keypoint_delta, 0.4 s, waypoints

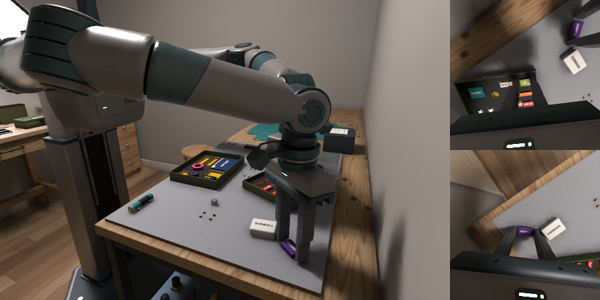R 116 333 387, 1 100 0, -39 0 92, 48. L 151 326 556, 0 100 0, -77 0 -64, 27. Base. Camera 1180, -1 34 94, 100 4 0

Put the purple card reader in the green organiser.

R501500500489499519505499480 L500500498489499492512499512 B500500500
